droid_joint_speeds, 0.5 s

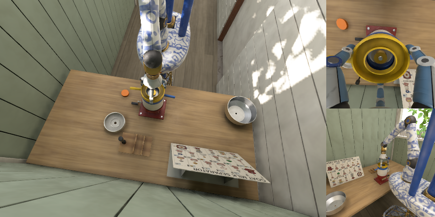R joints 17 15 27 126 -11 41 -47, 410 44 238, 0 0 -100, 43 90 0, 122, tips 0 -70 147, 59 34 148, -59 34 148. Torso joints 575. Base. Camera 800 120 942, -39 -1 -92, -16 98 6

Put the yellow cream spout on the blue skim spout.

[-0.01, 0.02, -0.01, 0.00, -0.02, -0.02, 0.02, 0.09, 0.000, -0.042, -0.003, 0.047, 0.028, -0.005, -0.050, 0.030, -0.003, 0.000, 0.000, 0.000, 0.000]
